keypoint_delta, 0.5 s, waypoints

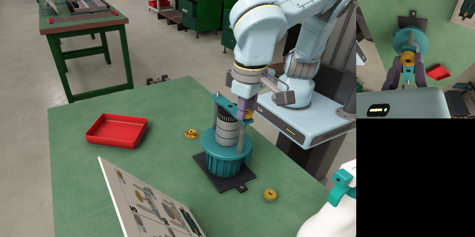R 136 305 441, 0 100 0, -72 0 -70, 27. Camera 1364, -1 58 81, 100 2 0

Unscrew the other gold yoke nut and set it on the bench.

R514500495463500486544500514
